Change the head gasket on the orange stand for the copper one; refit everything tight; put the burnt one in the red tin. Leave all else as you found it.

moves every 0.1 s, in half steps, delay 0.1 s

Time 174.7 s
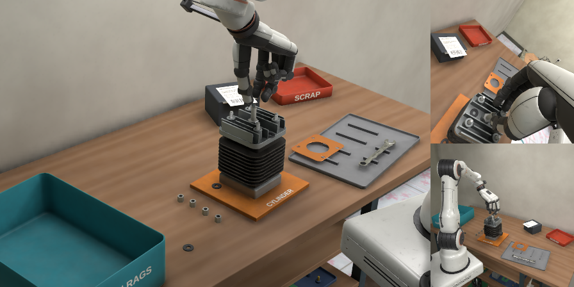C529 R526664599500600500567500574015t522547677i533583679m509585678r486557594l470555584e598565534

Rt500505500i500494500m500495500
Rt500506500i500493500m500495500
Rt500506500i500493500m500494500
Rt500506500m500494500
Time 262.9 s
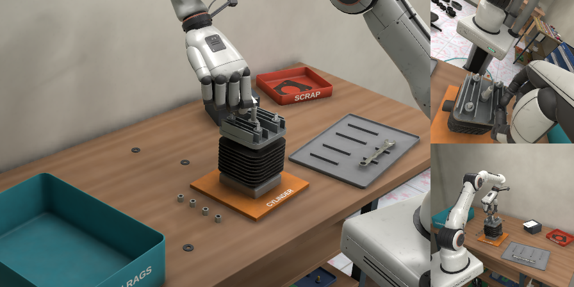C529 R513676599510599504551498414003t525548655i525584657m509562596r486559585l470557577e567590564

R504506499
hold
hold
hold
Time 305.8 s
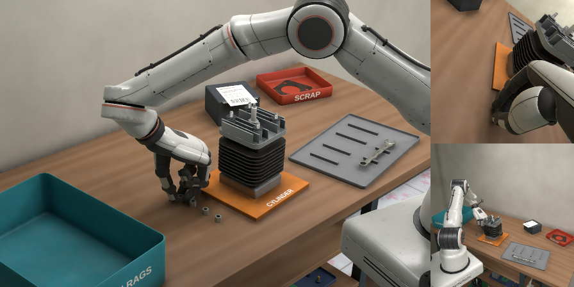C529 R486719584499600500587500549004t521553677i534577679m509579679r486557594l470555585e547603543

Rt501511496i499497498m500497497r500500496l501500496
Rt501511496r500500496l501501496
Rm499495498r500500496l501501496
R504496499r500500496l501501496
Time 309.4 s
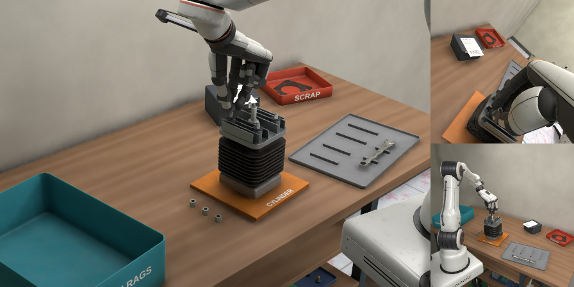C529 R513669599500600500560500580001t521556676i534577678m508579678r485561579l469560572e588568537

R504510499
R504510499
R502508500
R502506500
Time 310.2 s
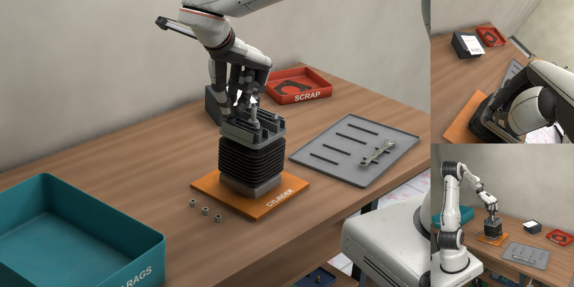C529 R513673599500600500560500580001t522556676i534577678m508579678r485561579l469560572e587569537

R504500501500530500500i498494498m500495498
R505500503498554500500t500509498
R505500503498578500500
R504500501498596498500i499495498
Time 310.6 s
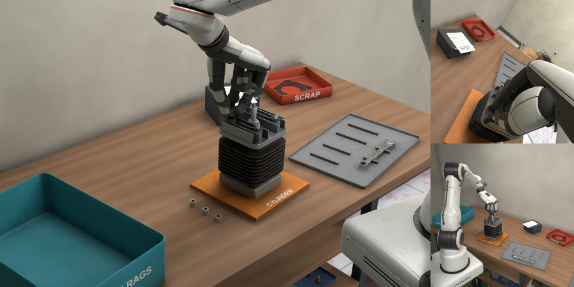C529 R513673599499600500577500564001t521555676i533576678m508578677r485561579l469560572e582572540

R504500501498606498500
R504502501498610500500
R504502501498610500500
R507500503498610500500
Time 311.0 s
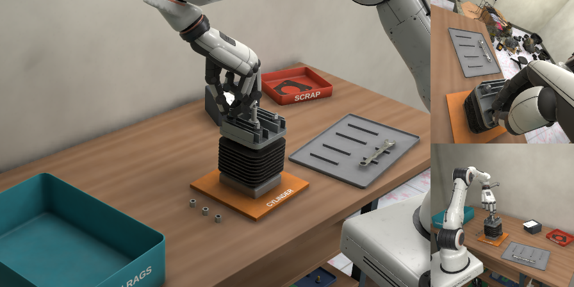C529 R513673600500600501598500482001t521555677i534576677m508577677r485561579l469560572e568585555

R507500503498606502500t501508498i499497499m500498499
R506500501498598502500t500503499i500499499m500499499
R506500501496586503500t500499500i500501500m500501500
R504496501496550503500t500499500i500502500m500501500
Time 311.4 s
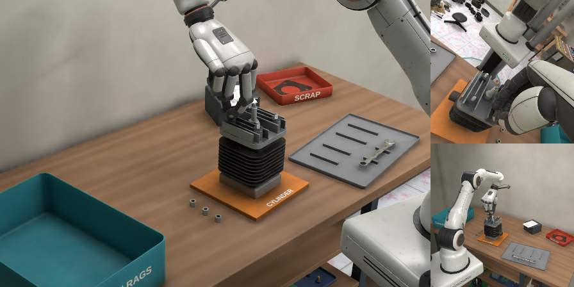C529 R513673600501600501559500419001t521554677i534576677m508578677r485561579l469560572e571587563

R504490501t500498500i500502500m500502500
R504484499t501498500i500503500m500502500
R504480499500492502500t501496500i500505500m500504500r500499502l500499502
R502486500500464502500m500504501
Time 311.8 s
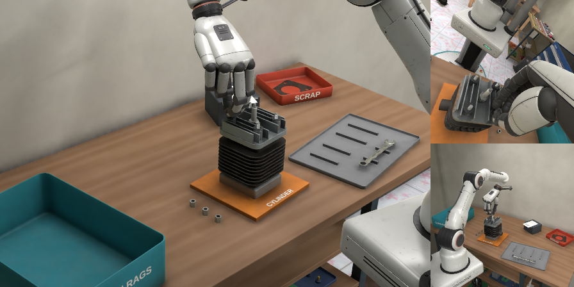C529 R514671600500600500547499412006t521552677i534579677m508581677r485561579l469560572e572587564

R500494498500430500500i500504501r500497509l501497507
R499498496502406500500r500498506l501498504
R501498494502396500500r501496506l501498508
R503498495502392498500r501498505
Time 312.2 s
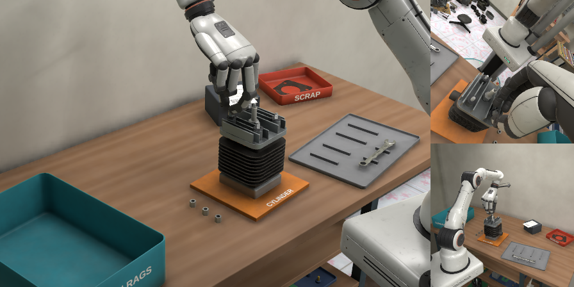C529 R513670600499600499586501450013t521549677i534584678m508584678r486558587l469557578e569585557

R502498498504390497500r500498504l501499506
R501498496504392499500r500500503
R503496495504392499500r500501502
R504496497504390499500m501501500r500501502
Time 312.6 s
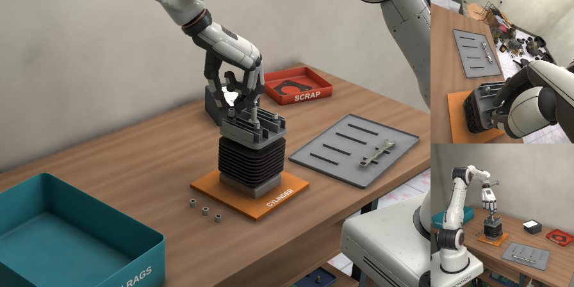C529 R513670599499600499596501529013t521549677i534584678m508583678r486556592l470555584e577576544

R504498497502392500500
R503498495502392500500
R503498495502394502500
R504498497502398502500r500501501
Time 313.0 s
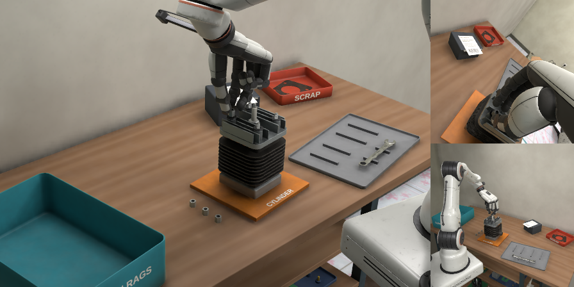C529 R513670599501600499545501589014t521549677i534584678m509584678r486556593l470555584e596566534

R506498499503400504500
R506498499503406504500
R506498499503414504500
R504504499501434504500t500506500i500494500m500495500
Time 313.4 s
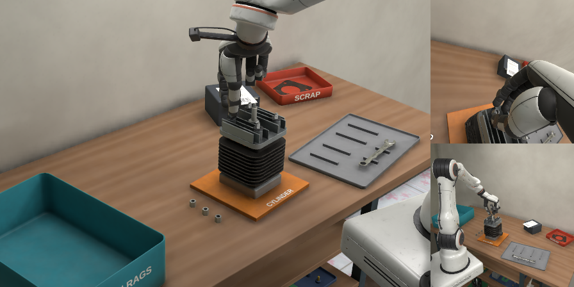C529 R514670599501600499475501597014t521549677i534584678m509584678r486557594l470555584e613562529

R502512500501462504500
R502514500501484504500t500506500i500494500m500494500
R502508500t500506500i500499500m500494500
Rt500503499i499498499m500499499
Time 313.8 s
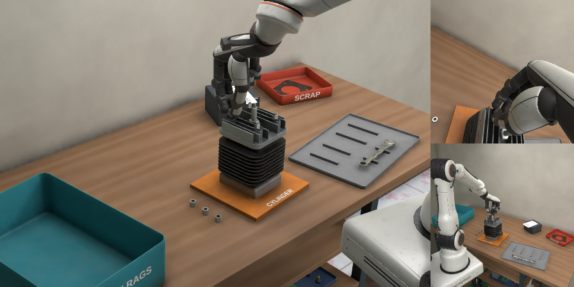C529 R514673599500600500451500587004t521553677i534579679m509580678r486557594l470555584e616562528

Rt501508497i499496498m499498498r500500497l501500498
Rt501511496i498494498m499496497r500500496l501501496
R502500502500512500500t501508497i499496499m499497498r500500496
R502500502500534500500i499496499m500497499r500500496l501501496
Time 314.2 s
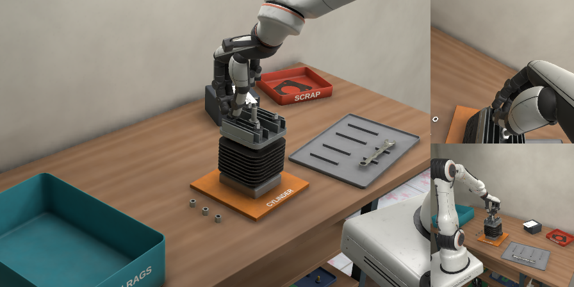C529 R514673599500600500452500588002t521555677i534578678m509578677r486557591l470556582e615562528

R500500500500558500500t501509497i499495498r499500496l501501497
R500500500500580498500t500510497r499500496l501501497
R500502500500594498500t500511497i499494498m500497499r500501496l500501497
R500502502500598498500r500501496l500500497
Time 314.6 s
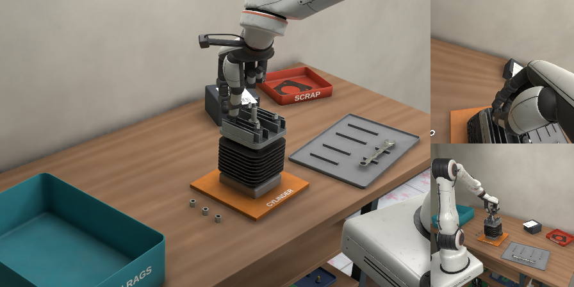C529 R514673599499600500499500600001t522555677i534578678m509578677r486557586l470557578e604564532

R500502502498598498500r500501496l500501497
R500502502498602498500t501512496r500501496l500501497
R500502502497606496500
R501502504497604496500i498496498r499502498l500501498
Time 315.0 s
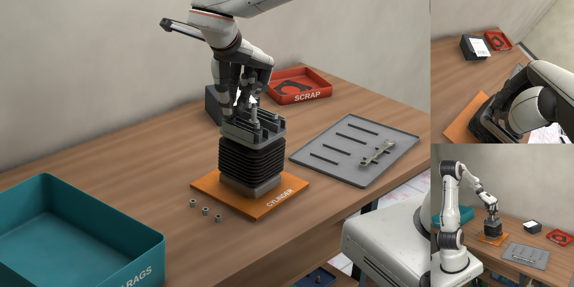C529 R513673599499600501568500574001t521555677i534577678m509577677r486558581l469558574e583571539

R503504504498606498500
R505502503496608501500
R505502503496606501500r500502499
R505502503496604501500
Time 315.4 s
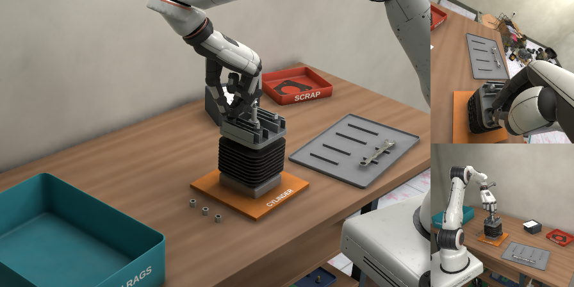C529 R513673599500600501599500512001t521555677i533577678m509577677r486560580l469559573e571580548

R505502503498606500500
R507502503498604502500
R507502503496598503500t501508498i499497499m500498499
R507502503496578503500t500502500i500499500m500499500
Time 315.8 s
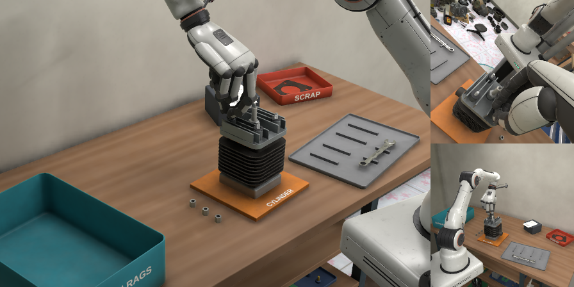C529 R513673600501600502579500439001t521555676i533577677m509577677r486561580l469559572e568588560

R504500501498556502500t500499500i500501500m500501500
R504496501498528502500t500499500i500502500m500501500
R504492501498506502500t500498500i500502500m500502500
R504484499t501498500i500503500m500503500
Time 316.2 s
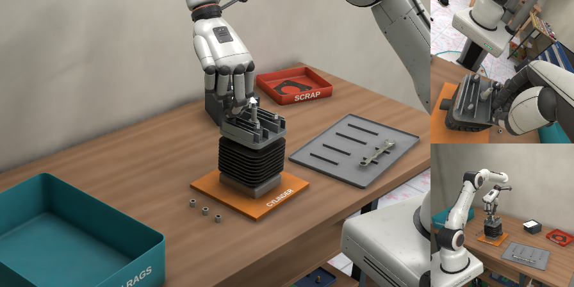C529 R513673600501600500547500411004t520553677i533578678m509578677r486561580l469559572e572587564

R504478499500490502500t501496500i500504500m500504500
R502484500500460502500i500503500
R500494498500428500500r500500504l500499502
R499498496500406500500i500501500r500499506l501497508
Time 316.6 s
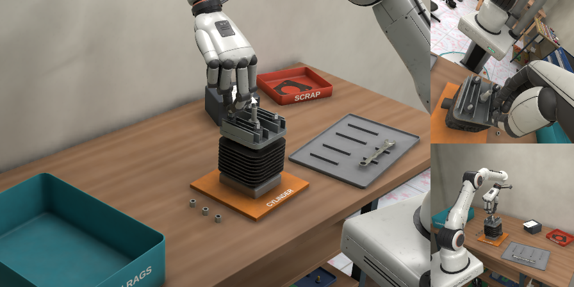C529 R514670600500600500558500419012t521550677i533583678m509583678r486561580l469559572e571587563

R499498496502394500500r500498506l501498505
R501498494504392497500r500497509l501498508
R501498494504388497500m500501500l501499506
R503498495502392498500r500498505
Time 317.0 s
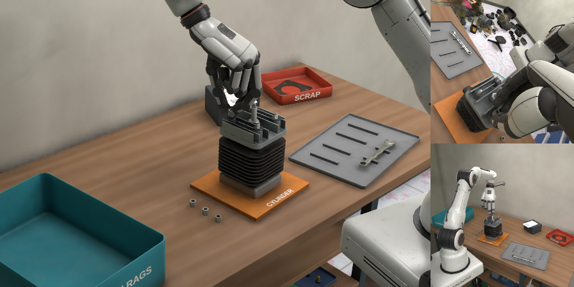C529 R513670600499600500599501490013t521549677i533583678m509583678r486558589l469556581e571581550

R504496497502390498500r500500503
R504498497504390499500r500499502l500500501
R503498495502390502500
R503498495502394502500
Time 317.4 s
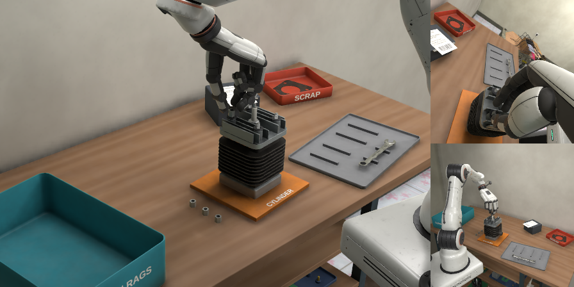C529 R513670599500600499575500566013t521549677i533584678m509584678r486557593l470556584e586570538

R504498497502396502500
R506500497502398502500
R506498497502400502500
R504498497503410504500
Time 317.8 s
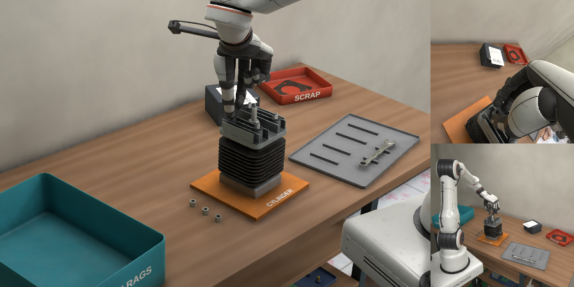C529 R514670599501600499506501600013t521549677i533584678m509584678r486557594l470555584e606563531

R504498499501418504500t500502499i500501500
R504504501501438504500t500506499i500496500m500496500
R504514501501464504500t500506500
R504516499500486502500t500504500m500495500
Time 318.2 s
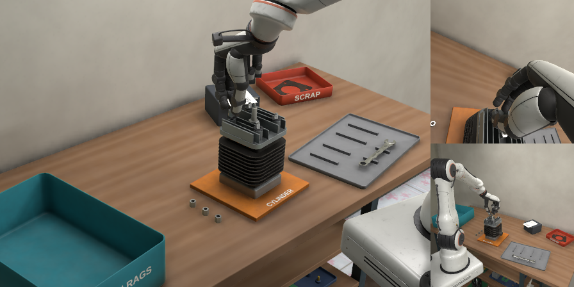C529 R514671599501600500454501589008t521552676i534582678m509582678r486557594l470555584e615562528

R502508500500496502500t500500501i500501500m500495500
Rt500498500i500501500
Rt500501500i500499500m501500500
Rt501506498i500497499m500499499r500501499l501500499
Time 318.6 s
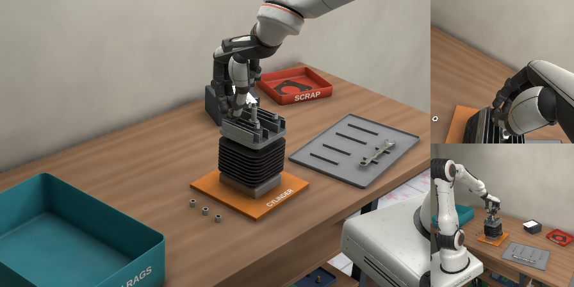C529 R514673599500600500451500587006t521552677i534582678m509578678r486557594l470555584e616562528

Rt501509497i499495499m500498498r500500496l501501496
R502500500500506500500i499497499
R502500500500524500500i499497499r500500496l501501496
R500498500500546500500r500500496l501501497
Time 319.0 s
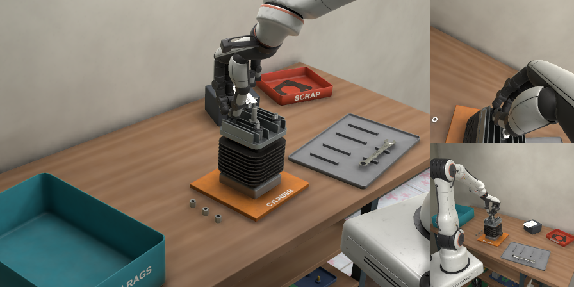C529 R514673599500600500455500589003t522555676i534580678m509578677r486557590l470556581e615562528

R500500500500572500500i499496499m500498499r500500496l501501497
R498500500500588500500t500508498i499495499m500497499r500501496l500501497
R498500500500594498500t500510497i499495498r500501496l500500497
R498500502498600498500r499501496l500501497
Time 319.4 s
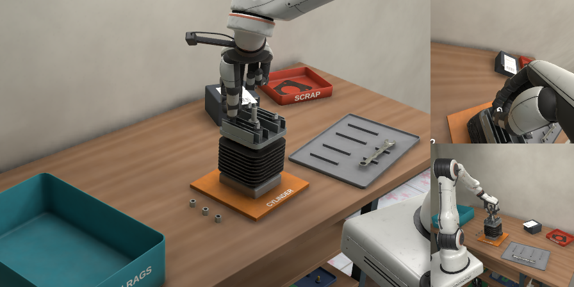C529 R514673599499600500509500600002t521554676i534580678m509577677r486557585l470558577e606563531

R498500502498602498500t501511497m500497499r499501496l500501497
R500502502497604496500i499496499l500501497
R500502502497604496500
R503502504498604498500r500502498l500501498
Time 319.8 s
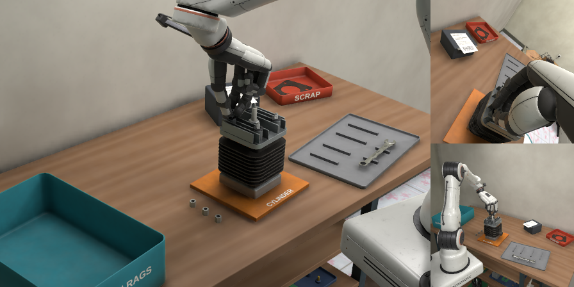C529 R513673599499600501582500557002t521555676i534579678m509577677r486558581l469559573e580573541

R503502504496604499500
R503502504496606501500
R505504505498606500500r499502499
R505502505498606500500
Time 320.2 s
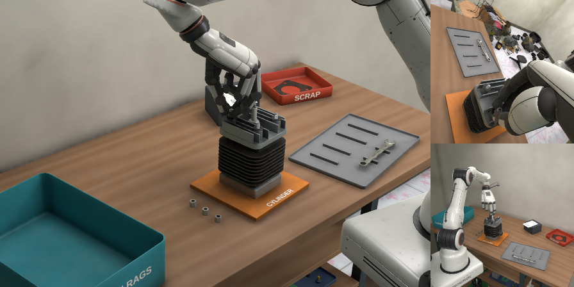C529 R513673599500600501600500491002t521555676i533579678m509577677r486560580l469560572e570582550

R505502503496602503500
R507502503496602503500t501510497
R507500503496586503500t501504499i500499500m500499500
R507500503498564502500t500499500i500501500m500501500r500499500
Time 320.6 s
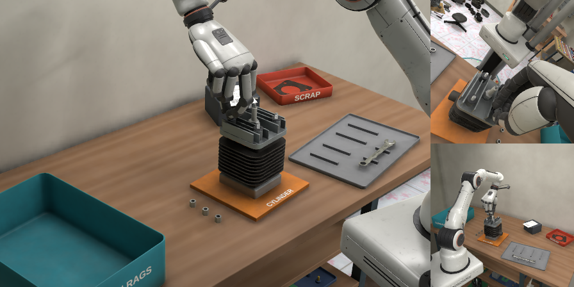C529 R513673600501600500560499420002t521555676i533579678m509577677r485561579l469560572e570588563

R506498501499538504500i500501500m500501500
R504494501t500498500i500502500m500502500
R504486501498500502500t500498500i500503500m500503500r500501500
R502478502500496502500t501497500i500504500m500503500
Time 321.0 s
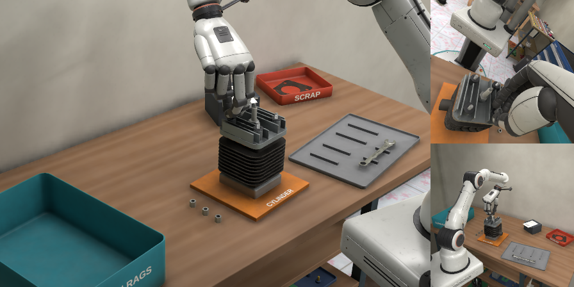C529 R513673600501600500546500411006t520552677i534581678m509580678r485560579l469560572e572587564

R502480500500472502500i500502500m500503500
R502490498500438502500r500499502l500499502
R499498496500412500500m500502500l500499504
R499498496502396498500r501497509l501497508
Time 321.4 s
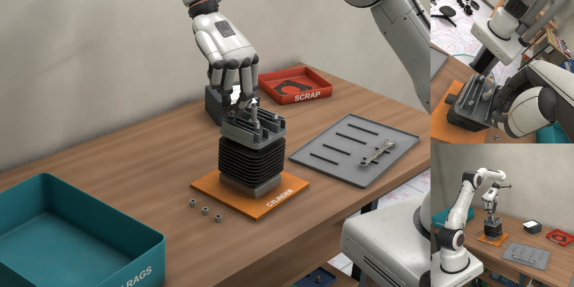C529 R513670600499600500577501436012t521550677i534583678m509583678r486560581l468559574e569587560

R501498496502392498500i500501500r500498506l501498505
R503498493502390498500r500497506l502496505
R503498495504390497500r500498504l501499505
R501498496504390499500r500498504l501498504
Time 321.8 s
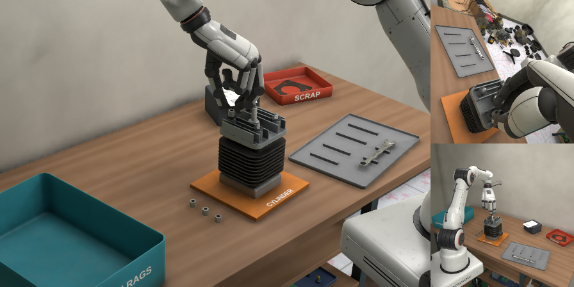C529 R513670600499600499600501502013t521550677i534584678m509584678r486557588l470555580e570582551

R502498498502390500500r500500503
R504498497502390500500m500501501r500501502l500500502
R503498495502392500500r500501502
R505498495502394502500
